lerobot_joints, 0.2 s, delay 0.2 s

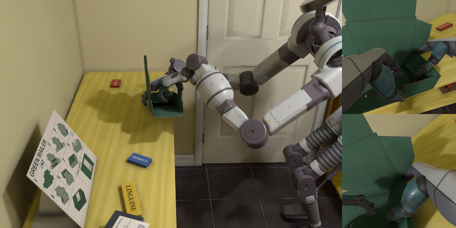R joints 64 18 -10 79 69 -63 42, 900 -109 870, -2 95 -31, 96 -6 -26, 109, tips 23 -4 153, 29 123 155, 6 128 154. L joints 83 17 -48 98 21 -92 56, 830 -35 913, 7 -10 -99, -99 -8 -6, 46, tips 12 -11 154, 30 -78 155, 6 -78 155. Torso joints 390. Base. Camera 834 1729 1902, 0 -85 -52, -100 1 -1
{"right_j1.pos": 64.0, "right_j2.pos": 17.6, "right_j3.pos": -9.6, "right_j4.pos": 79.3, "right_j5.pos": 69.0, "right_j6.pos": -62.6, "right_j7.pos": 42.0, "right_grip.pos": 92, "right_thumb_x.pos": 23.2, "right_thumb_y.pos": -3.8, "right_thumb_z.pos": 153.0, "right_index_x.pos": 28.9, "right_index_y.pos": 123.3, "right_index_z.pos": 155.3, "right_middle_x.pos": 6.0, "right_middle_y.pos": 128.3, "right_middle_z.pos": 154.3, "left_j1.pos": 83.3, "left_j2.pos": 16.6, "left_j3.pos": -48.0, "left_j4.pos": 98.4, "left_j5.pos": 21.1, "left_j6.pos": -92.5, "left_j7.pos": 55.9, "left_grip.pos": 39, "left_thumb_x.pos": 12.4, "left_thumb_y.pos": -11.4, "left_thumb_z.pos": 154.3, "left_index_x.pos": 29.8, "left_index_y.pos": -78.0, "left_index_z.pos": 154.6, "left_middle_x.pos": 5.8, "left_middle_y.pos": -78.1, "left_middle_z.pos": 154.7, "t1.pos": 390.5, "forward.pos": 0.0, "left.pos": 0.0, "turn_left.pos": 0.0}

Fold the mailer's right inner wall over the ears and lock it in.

{"right_j1.pos": 63.5, "right_j2.pos": 17.5, "right_j3.pos": -9.9, "right_j4.pos": 80.1, "right_j5.pos": 69.1, "right_j6.pos": -62.4, "right_j7.pos": 40.5, "right_grip.pos": 88, "right_thumb_x.pos": 16.5, "right_thumb_y.pos": -5.3, "right_thumb_z.pos": 152.2, "right_index_x.pos": 29.3, "right_index_y.pos": 111.3, "right_index_z.pos": 157.1, "right_middle_x.pos": 5.9, "right_middle_y.pos": 128.6, "right_middle_z.pos": 154.4, "left_j1.pos": 82.2, "left_j2.pos": 13.1, "left_j3.pos": -47.3, "left_j4.pos": 94.0, "left_j5.pos": 13.0, "left_j6.pos": -84.5, "left_j7.pos": 63.3, "left_grip.pos": 34, "left_thumb_x.pos": 30.9, "left_thumb_y.pos": -59.4, "left_thumb_z.pos": 146.2, "left_index_x.pos": 29.8, "left_index_y.pos": -78.2, "left_index_z.pos": 154.7, "left_middle_x.pos": 5.9, "left_middle_y.pos": -77.7, "left_middle_z.pos": 154.5, "t1.pos": 390.5, "forward.pos": -0.1, "left.pos": 0.0, "turn_left.pos": 0.0}
